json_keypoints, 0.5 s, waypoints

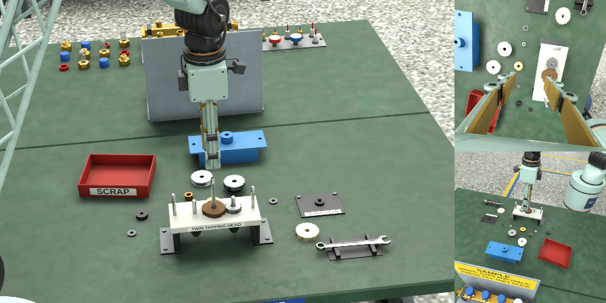R 149 -671 206, 0 -2 -100, -80 60 -1, 69. Base. Camera -879 233 1137, 60 -56 -57, -69 -72 -3
{"arm": {"points": [148.8, -668.9, 325.9, 184.6, -697.6, 206.4, 113.7, -643.9, 205.3]}, "base": [0.0, 0.0, 0.000]}

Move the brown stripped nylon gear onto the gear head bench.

{"arm": {"points": [99.5, -626.7, 313.2, 134.5, -654.0, 193.2, 63.7, -600.1, 193.3]}, "base": [-0.1, -0.1, 0.000]}
